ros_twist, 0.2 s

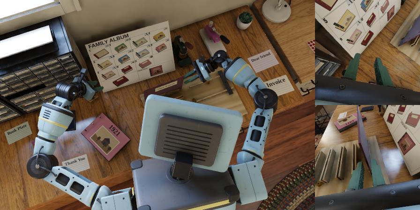R 609 -170 109, -13 87 -47, 99 15 0, 17. L 636 265 196, 35 -51 -79, -82 -57 0, 32. Base. Camera 64 98 1435, 32 -7 -95, -22 -98 0

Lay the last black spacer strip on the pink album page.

right_twist: {linear: {x: -0.017, y: 0.102, z: -0.060}, angular: {x: 0.00, y: 0.00, z: 0.00}}
right_gripper: {position: 0.016}
left_twist: {linear: {x: 0.000, y: 0.000, z: 0.000}, angular: {x: 0.00, y: 0.00, z: 0.00}}
left_gripper: {position: 0.032}
cmd_vel: {linear: {x: 0.000, y: 0.000}, angular: {z: 0.00}}
